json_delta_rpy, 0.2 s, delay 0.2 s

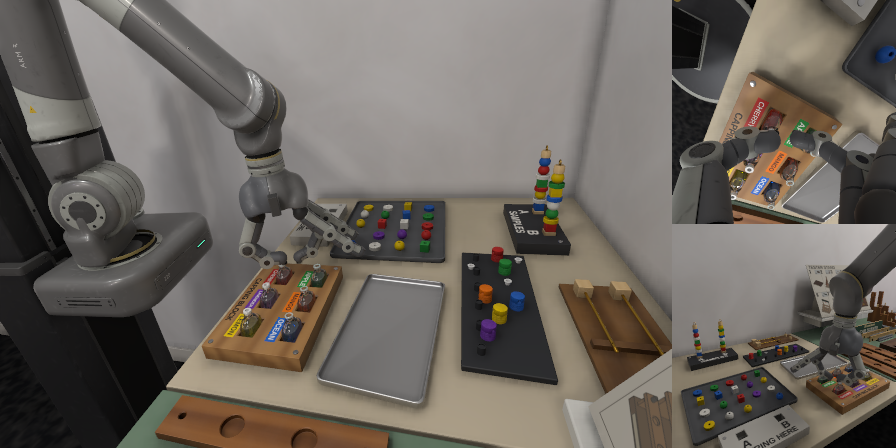R 391 12 57, 5 1 -100, 93 36 5, 10, tips 0 -16 153, 30 125 157, 0 17 160, -30 121 160. Base. Camera 606 -521 391, -20 88 -43, 98 17 -11

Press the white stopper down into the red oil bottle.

{"arm": {"position": {"x": 21.9, "y": 4.0, "z": 17.7}, "rotation": {"roll": 0.2, "pitch": 0.3, "yaw": 4.2}, "grip": 0.16, "thumb": {"thumb_x": 0.0, "thumb_y": -0.6, "thumb_z": 1.0}}}
